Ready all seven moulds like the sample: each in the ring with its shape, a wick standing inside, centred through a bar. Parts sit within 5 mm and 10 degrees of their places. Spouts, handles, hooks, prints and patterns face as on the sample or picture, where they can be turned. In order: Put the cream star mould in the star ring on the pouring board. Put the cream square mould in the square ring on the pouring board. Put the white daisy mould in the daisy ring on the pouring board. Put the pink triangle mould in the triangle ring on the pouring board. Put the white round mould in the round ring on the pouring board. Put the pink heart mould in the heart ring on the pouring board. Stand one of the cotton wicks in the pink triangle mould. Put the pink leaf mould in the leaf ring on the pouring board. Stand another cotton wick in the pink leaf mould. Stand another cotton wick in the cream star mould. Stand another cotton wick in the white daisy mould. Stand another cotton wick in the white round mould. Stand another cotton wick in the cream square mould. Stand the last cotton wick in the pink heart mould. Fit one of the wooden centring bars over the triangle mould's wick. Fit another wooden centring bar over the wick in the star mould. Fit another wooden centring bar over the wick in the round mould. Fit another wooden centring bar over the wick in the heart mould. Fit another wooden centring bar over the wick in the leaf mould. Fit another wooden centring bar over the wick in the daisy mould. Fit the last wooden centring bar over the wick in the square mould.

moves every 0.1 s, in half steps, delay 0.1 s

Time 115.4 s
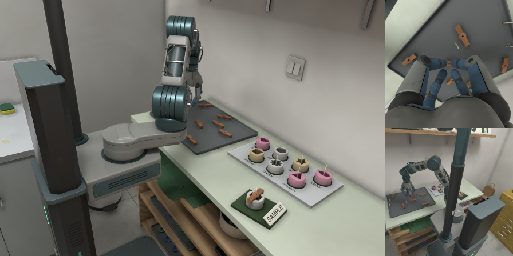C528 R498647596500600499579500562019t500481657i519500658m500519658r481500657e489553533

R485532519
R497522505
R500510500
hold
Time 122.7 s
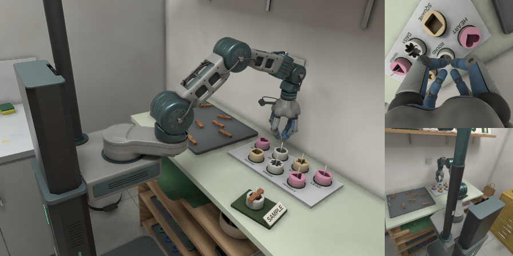C528 R591646526500600500579500562018t500481657i519500658m500518658r481500658e529558494

R420494582e461480531
R420498582
R420500582
R421500584
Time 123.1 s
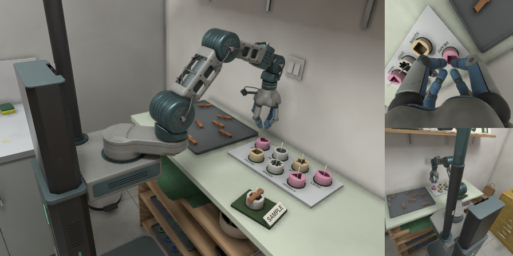C528 R572645545500600500579500562018t500481657i519500657m500518658r481500658e520554502

R421500584
R420500581
R420500582
R421500584
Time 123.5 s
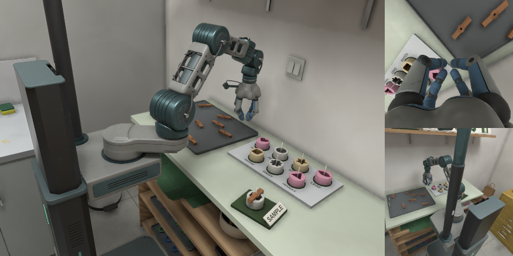C528 R555645563500600500578500562018t500481657i519500657m500518658r481500658e513553511

R420500582
R420500581e472510544
R420500582e470512547
R420500582
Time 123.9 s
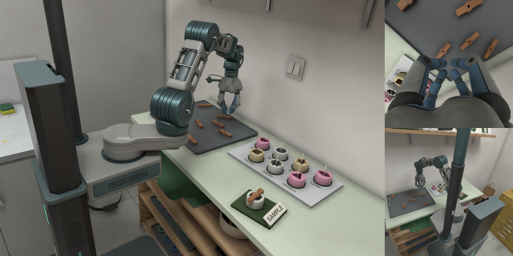C528 R540645578500600499579500562018t500481657i519500657m500518658r481500658e507554521

R419500585
R420500582
R422500582
R422500582
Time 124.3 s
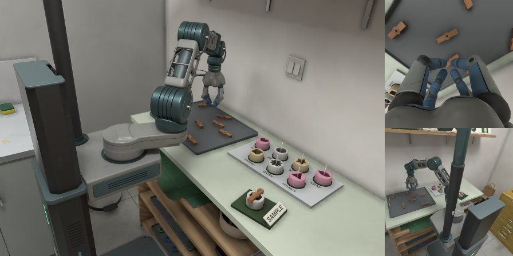C528 R523645595500600499579500562018t500481657i519500657m500518658r481500658e499556533

R420500582
R420500582
R420500582
R420500582
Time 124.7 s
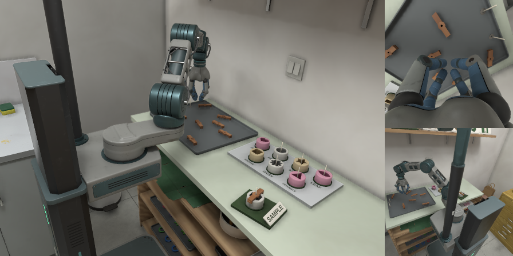C528 R506645613500600499578500562018t500481657i519500657m500518658r481500658e490561547

R420500582
R422504582e455546566
R427514576
R438522565
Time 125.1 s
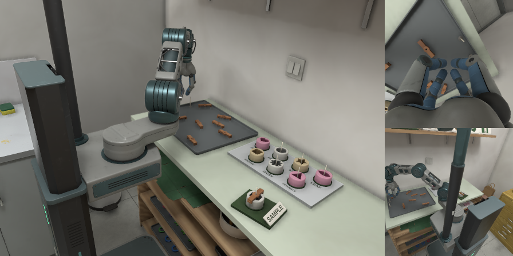C528 R490646630500600499578500562018t500481657i519500657m500518658r481500658e481570561

R459530544
R481532520
R497522505
R500508500
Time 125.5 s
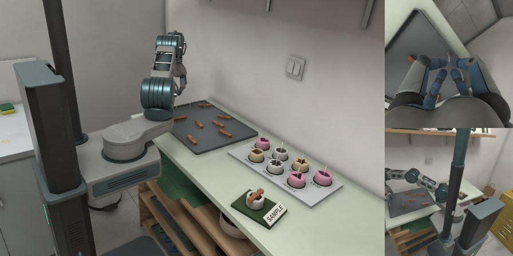C528 R482652638500600499579500562018t500481657i519500657m500518658r481500658e476576567

hold
hold
hold
R502514499
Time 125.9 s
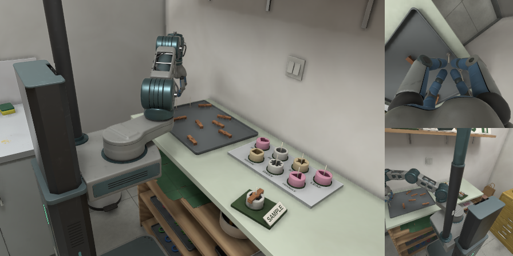C528 R482652638500600500578500562018t500481657i519500657m500518658r481500658e477575567

R502528499
R502538499
R500536500t500505500i495500500m500494500r506500500
R499530498
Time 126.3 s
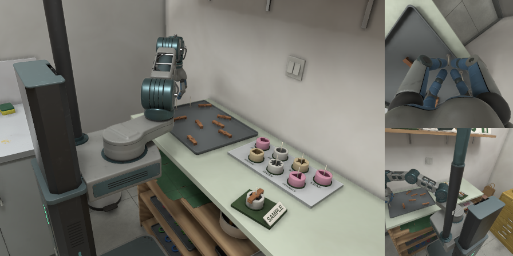C528 R482659638500600500578500562016t500482658i518500657m500517658r482500658e477578568

R500522500t500505500m500494499r506500500
R502512499t500505500i495500500m500494499r506500500
Rt500505500i495500500m500494500r506500500
R500500500t500505500i495500500r506500499
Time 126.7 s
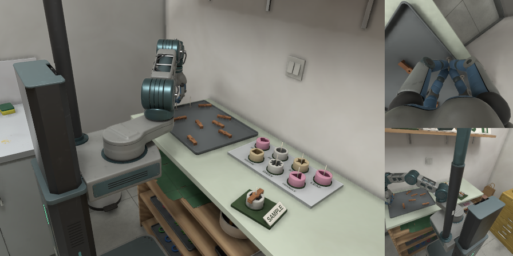C528 R483662638500600500578500562004t500488658i513500658m500511658r488500659e477579568

Rt500506499i494500499m500494499r506500498
Rt500506499i493500499r506500498
Rt500505497i494500497m500492496r508500496
R500496500t500510494i487500493m500485492r515500492
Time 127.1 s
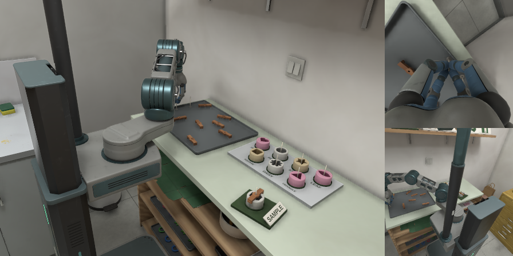C528 R482662638500600500578500562000t500491659i510500658m500510659r490500659e477579568

R500478500t500511494i486500492m500482490r518500491
R501456498
R505430494i486500492
R512418484m500482490r516500491
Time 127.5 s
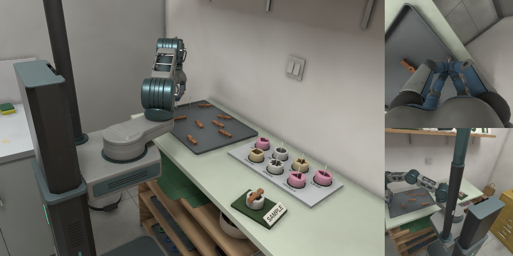C528 R483654637500600500578500562000t500492658i509500658m500509659r492500659e477575567

R532432455t500511494i485500491r517500490
R553460426m500481489e542450431
R567482409
R568494406
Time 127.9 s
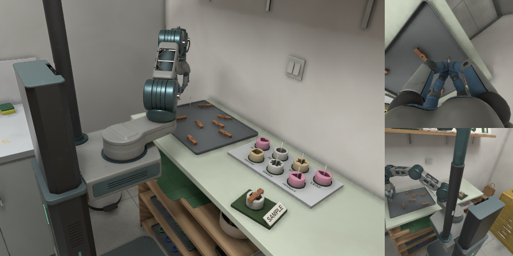C528 R491644627501600500578499562000t500492658i509500657m500508659r492500659e484564554

R565500405
R567500405
R569500404
R568500406
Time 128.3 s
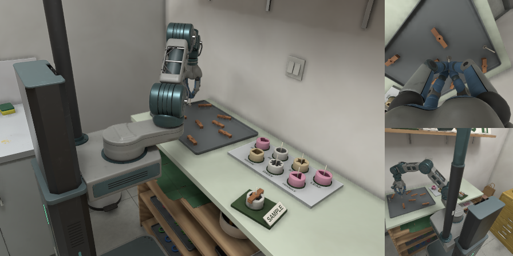C528 R505644607500600500578499562000t500492658i509500657m500508659r492500659e493556537

R568500406
R568500406
R568500406
R568500406
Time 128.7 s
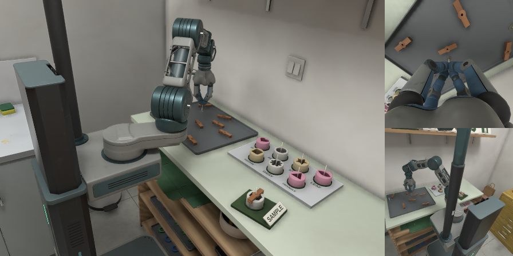C528 R521644584500600500578500562000t500492658i509500657m500508659r492500659e499550522

R567498405m501481489r518500489
R567498405m501481489e525492430
R568500406m501481489
R568500406i485500492m501481489
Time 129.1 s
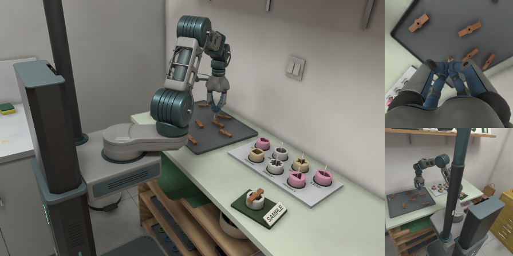C528 R536644564500600500578500562000t500492658i509500657m500508659r492500659e504548507

R568500406m501481488
R568500406m502480488
R570500406m502480488
R568500406m502481488
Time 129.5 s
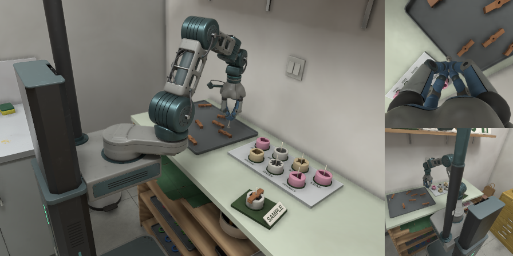C528 R549644547500600500578500562000t500492658i509500658m500508659r492500659e508546496

R567500405m502481488
R566500407t501511494m502480488
R563504412t501511494m502481488
R557508420t501511494m502481488
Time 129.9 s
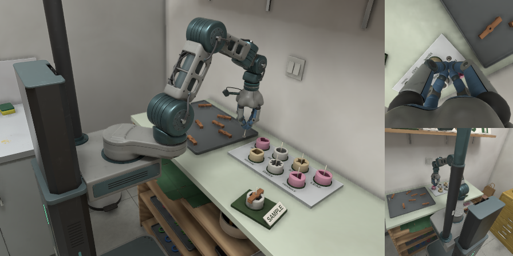C528 R564644525500600500578500562000t500492658i509500658m500508659r492500659e513547486

R541514442t501511494m502481488
R527516465t501511494m502481488
R512512484t501511494m502481488
R505506494t501511494m502481488
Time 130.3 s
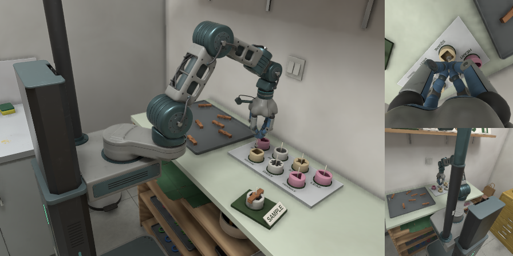C528 R571647516500600500578500562000t500492658i509500658m500508658r492500659e516548483

Rt501511494m502480488
Rt501511494m503480488
Rt501511494m503481488
Rt501511494m503481488
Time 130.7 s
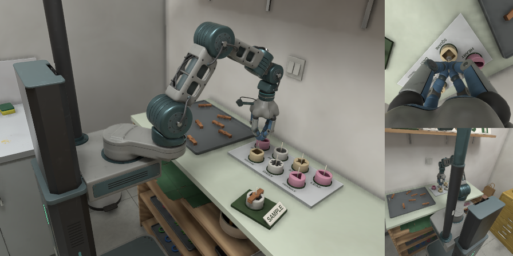C528 R571647516500600500578500562000t500492658i509500658m500508658r492500659e517548483

R500502500t501511494m503480488
R500516500t501511494m503480488
R501532498t501511494m503480488
R501542498t501511494m503480488
R500544500t501511494i485500491m503480488e515520502
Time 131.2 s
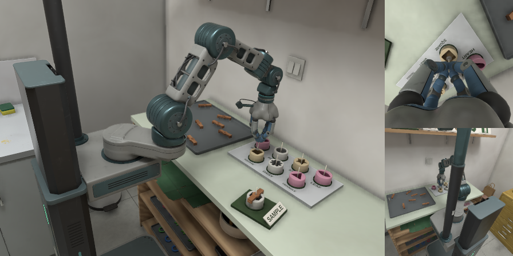C528 R571652516500600500578500562000t500492658i509500658m500508658r492500659e519550484

R498536501t501511494m503480488e511518501
R500524500t501508496i488500494m502485492r513500493
Rt500503499i496500498m501495498r505500498
Rt500499500i501500500m500501500r499500500
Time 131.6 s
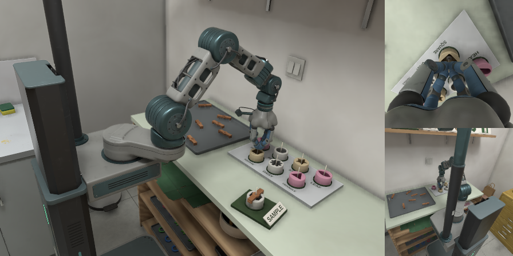C528 R571658516500600500578500562000t500492658i509500658m500509659r492500659e520553484

Rt500497500i503500500m500503500r497500500
Rt500495499i505500499m500505499r495500499
Rt500490499i511500499m500510498r489500498
Rt500493500i507500500m500508499r492500499
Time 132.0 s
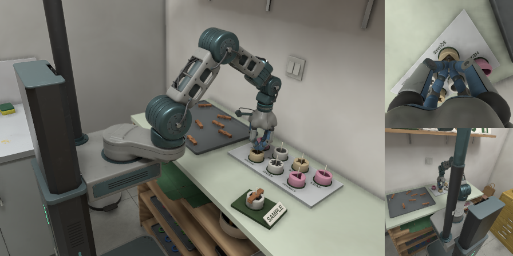C528 R571658516500600500578500562007t500487658i513500658m500513659r488500659e520553484

Rt500496500m500504499r495500499
Rr499500500
hold
Ri499500500
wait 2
R500480500
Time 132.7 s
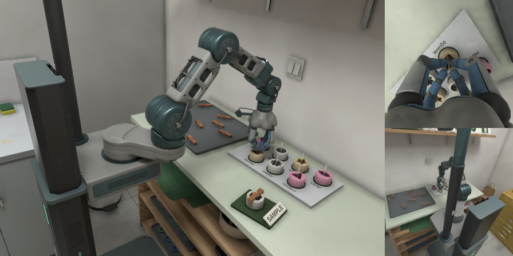C528 R571658516500600500578500562018t500482658i518500658m500518657r481500658e520553484

R499456502i501500500m500501500
R491438517
R481434539
R464456569
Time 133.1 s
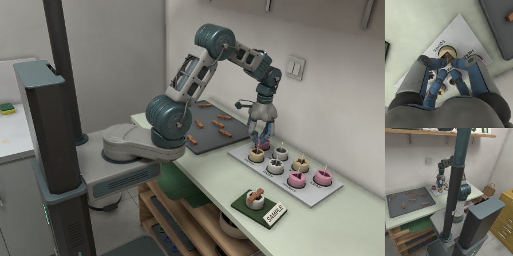C528 R569647520500600500578500562019t500481658i519500658m500519657r481500658e516549484

R452484590
R446498600502500501500
R447500602
R447500602502500499500
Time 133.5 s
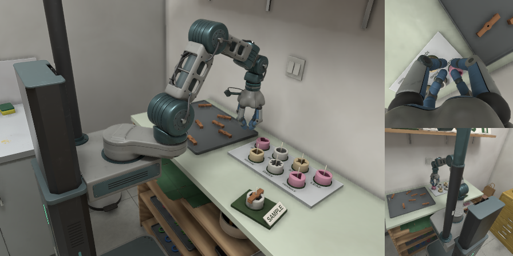C528 R559645540500600501579499562019t500481658i519500658m500519657r481500658e512548494

R447500602
R447500602502500499500
R446500600504500499500
R446500600
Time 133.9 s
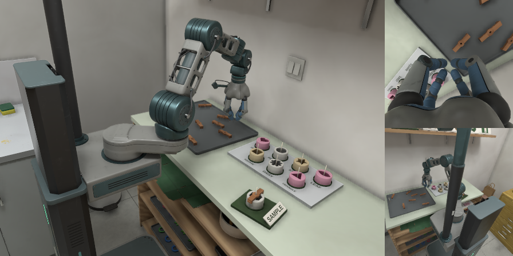C528 R546645564501600502579498562019t500481658i519500658m500519657r481500658e509549507

R447500602e487520560
R447500602502500499500
R446500600
R447500602504500501500
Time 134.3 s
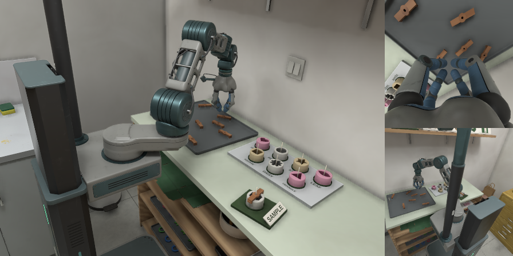C528 R536645582501600503579498562019t500481658i519500658m500519657r481500658e505553521

R447500602
R448500599
R446500600
R447500602503498497500
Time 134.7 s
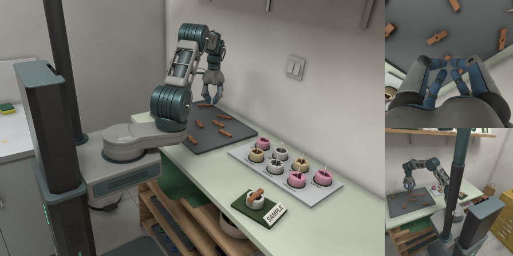C528 R524645604500600504579497562019t500481658i519500658m500519657r481500658e501559536

R449500601
R446500600
R446500600502500499500
R447500602504500499500
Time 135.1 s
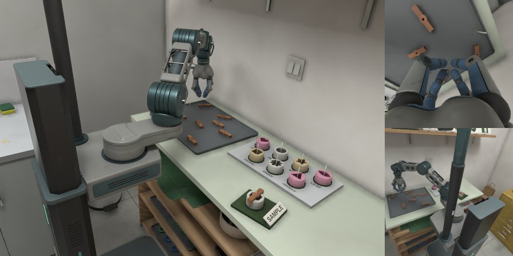C528 R513645625501600505578496562019t500481658i519500658m500519657r481500658e493567553

R448504599
R452514592
R458524582
R474530552
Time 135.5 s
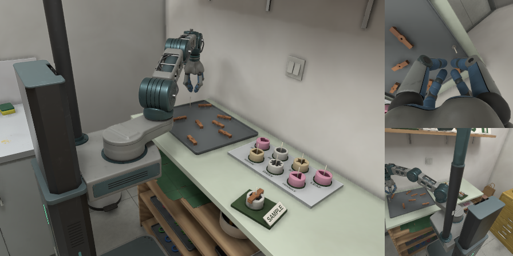C528 R503647644502600506578495562019t500481658i519500658m500519657r481500658e484582571

R489532524
R500520506
hold
hold
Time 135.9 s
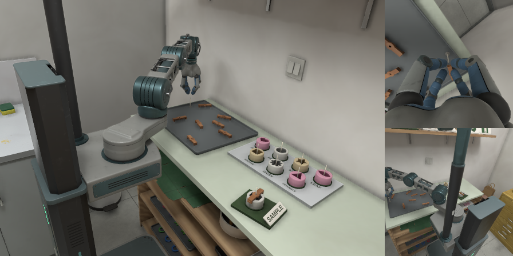C528 R501652648502600506578495562019t500481658i519500658m500519657r481500658e482587574

hold
hold
R500500500
R500502500
R501514502
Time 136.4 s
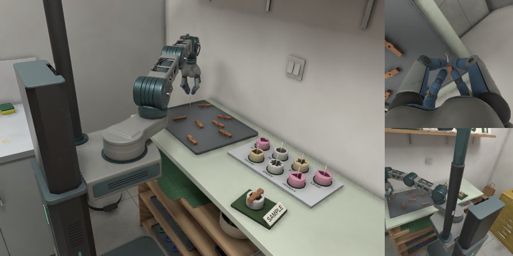C528 R501652648502600506578494562019t500481658i519500658m500519657r481500658e482587574

R502528501
R500536500e506516498
R502538499t500505500i494500500m500495500r506500500
R502532499
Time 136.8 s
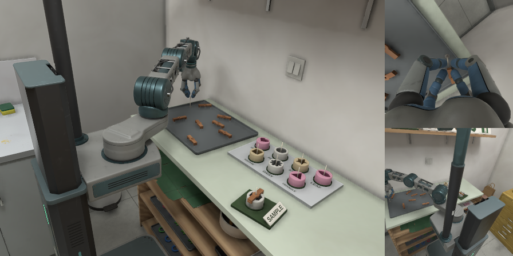C528 R501659648502600506578495562017t500483658i518500658m500518657r482500658e482590574

R500524500t500505500i494500500m500495500r506500500
R498510501t500505500i494500500m500495500r506500500
Rt500505500i494500500m500495500r506500500
Rt500506500i494500500m500495500r506500500
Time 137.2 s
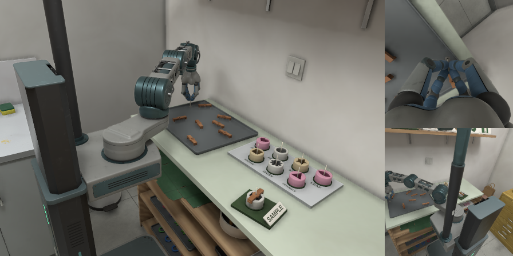C528 R501662648502600506578494562006t500488658i512500659m500513658r489500659e483591574

Rt500506499i494500499m500494500r506500499
Rt500504499i496500498m500495499r504500498
Rt500504497i491500495m500493496r509500495
R500496500t500508495i486500492m500487492r514500492
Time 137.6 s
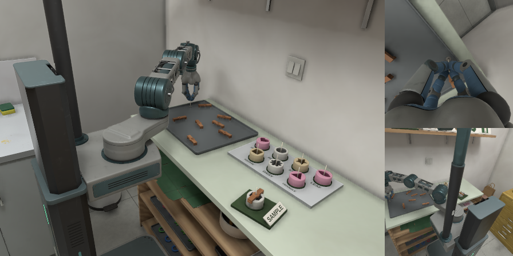C528 R501662648502600506578494562000t500492658i509500659m500510659r491500659e483591574

R500480500t500510493i482500489m500484489r518500489
R501460498t500509495i483500490m500484491
R504432493r517500490
R512418484
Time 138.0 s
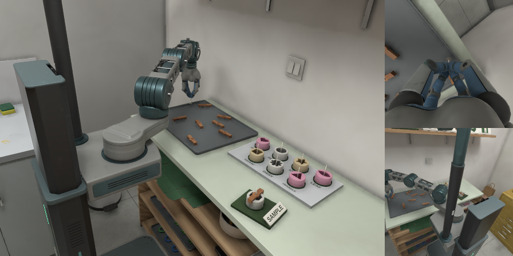C528 R502652647502600507578494562000t500493657i508500658m500510658r492500658e483588573

R532430459m500484490
R550458431e549434435
R565480411
R568492406499502502500
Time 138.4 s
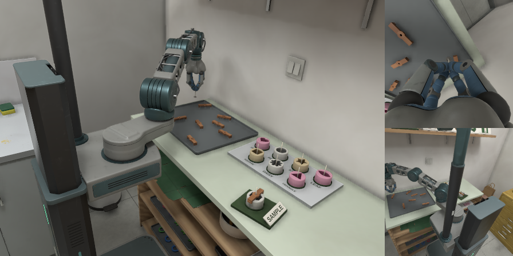C528 R511644635502600507578494562000t500493657i508500658m500510657r492500658e491574561

R565498410
R567500409
R568500406498500501500
R568500406
